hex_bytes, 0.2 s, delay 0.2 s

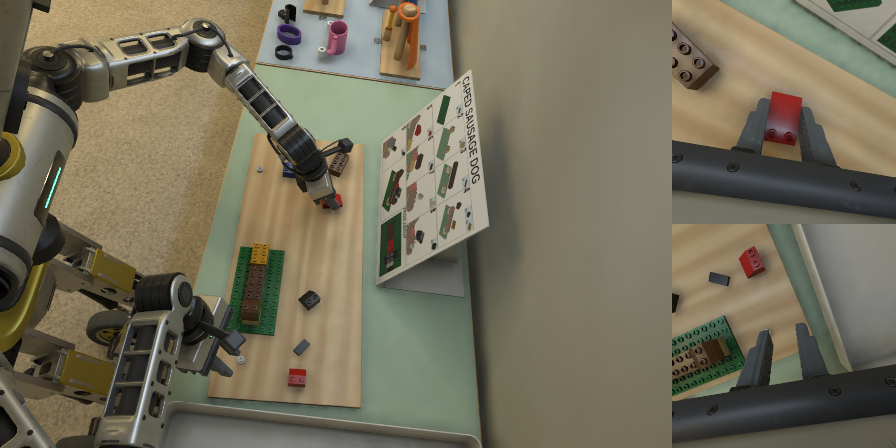R -90 833 288, 36 93 -9, -24 0 -97, 26. L 92 922 710, 43 90 9, 21 0 -98, 31. Base. Camera 947, 9 82 57, 99 -11 0

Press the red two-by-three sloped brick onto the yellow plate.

800800800800800800C427E188675274F804974D01800800800
